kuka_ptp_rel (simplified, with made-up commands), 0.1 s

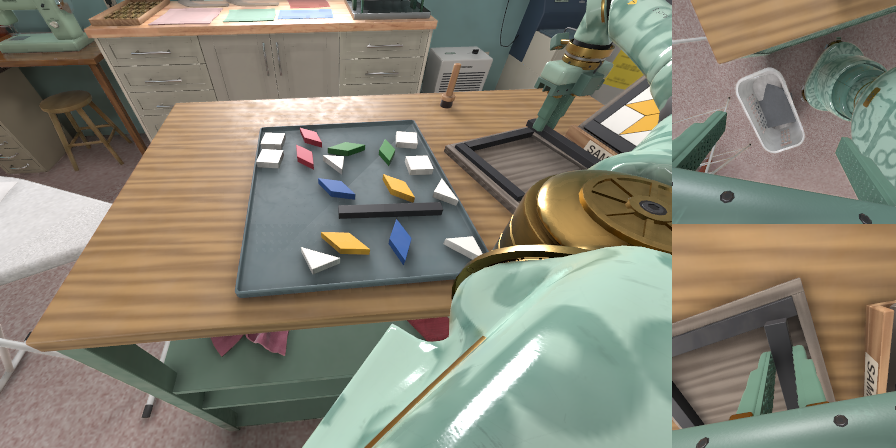R joints 98 108 -77 56 -138 123 -60, 163 -790 999, -1 0 -100, -58 -82 0, 19. L joints 136 27 -90 107 164 -116 -134, 384 76 1161, 1 -1 -100, -97 -26 0, 110. Torso joints 277. Base. Head -50 48. Camera 142 -61 1310, 43 -51 -74, -77 -64 0

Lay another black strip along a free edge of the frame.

R: PTP_REL {A1 0.23, A2 0.21, A3 -0.76, A4 -0.43, A5 0.74, A6 -0.86, A7 -1.22}
R: GRIP(15.4)
